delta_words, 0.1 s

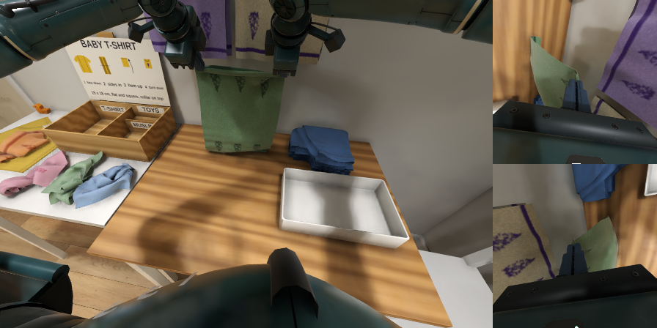R 95 170 503, 12 76 64, -13 66 -74, 2. L -125 167 541, 12 75 65, 13 -66 74, 2. Base. Head 10 45. Camera 1292, 0 71 71, 100 0 0

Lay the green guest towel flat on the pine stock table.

R left 5 down 29 near 29 tipnear 4 tipleft 1 close 1 L left 6 down 29 near 30 tipnear 4 tipleft 1 close 1 B500500500 E499500
